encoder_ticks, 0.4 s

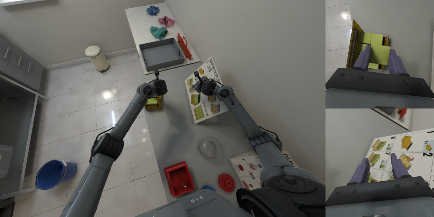R joints 13 41 -12 101 -35 -58 -151, 601 -392 980, 68 -18 -71, 31 -81 50, 53. L joints 51 -7 -52 61 -39 -71 -109, 635 -108 983, 54 -5 -84, -30 -94 -14, 45. Torso joints 668. Base. Camera 216 -18 1618, 38 -12 -92, -30 -95 0
2192,2519,1911,3196,1647,1388,328,53,2626,1968,1451,2742,1607,1237,806,45,668,0,0,2048

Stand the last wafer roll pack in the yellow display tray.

2193,2518,1912,3196,1646,1389,329,53,2644,1965,1440,2716,1621,1252,802,35,668,0,0,2048
